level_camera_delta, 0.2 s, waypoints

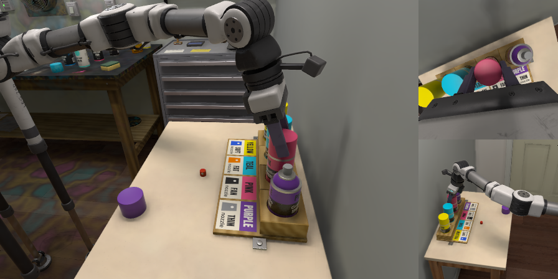R 128 268 414, 32 94 -11, -32 0 -95, 51. Camera 1248, -3 52 85, 100 6 0

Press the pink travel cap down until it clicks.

R500505500500500500511
